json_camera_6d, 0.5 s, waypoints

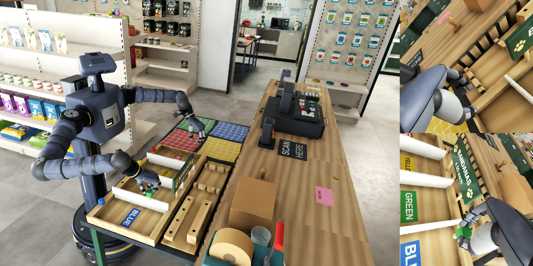R -220 246 1097, -5 88 48, 85 -21 47, 17, tips 14 31 124, 23 60 125, 6 66 126, -11 43 56, -22 42 51. L -22 42 1472, -6 87 49, -87 -29 41, 30, tips 15 -24 125, 24 -69 126, 6 -69 126, -10 -40 66, -21 -39 60. Base. Camera 929, 5 -87 -49
{"right": {"position": [-0.220, 0.246, 1.097], "rotation": [-0.517, -0.435, 0.737, 0.855, -0.210, 0.475], "gripper": 0.017, "thumb": [0.014, 0.031, 0.124], "index": [0.023, 0.060, 0.125], "middle": [0.006, 0.066, 0.126], "ring": [-0.011, 0.043, 0.056], "little": [-0.022, 0.042, 0.051]}, "left": {"position": [-0.022, 0.042, 1.472], "rotation": [-0.496, 0.398, -0.772, -0.866, -0.288, 0.409], "gripper": 0.030, "thumb": [0.015, -0.024, 0.125], "index": [0.024, -0.069, 0.126], "middle": [0.006, -0.069, 0.126], "ring": [-0.010, -0.040, 0.066], "little": [-0.021, -0.039, 0.060]}, "base": [0.000, 0.000, 0.000]}

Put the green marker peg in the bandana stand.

{"right": {"position": [-0.290, 0.204, 1.165], "rotation": [-0.764, -0.346, 0.545, 0.644, -0.340, 0.686], "gripper": 0.002, "thumb": [0.015, 0.046, 0.119], "index": [0.022, 0.056, 0.123], "middle": [0.006, 0.054, 0.121], "ring": [-0.011, 0.043, 0.056], "little": [-0.022, 0.042, 0.051]}, "left": {"position": [-0.022, 0.042, 1.472], "rotation": [-0.496, 0.398, -0.772, -0.866, -0.287, 0.409], "gripper": 0.029, "thumb": [0.015, -0.025, 0.125], "index": [0.024, -0.068, 0.126], "middle": [0.006, -0.069, 0.126], "ring": [-0.010, -0.040, 0.066], "little": [-0.022, -0.040, 0.059]}, "base": [0.000, 0.000, 0.001]}
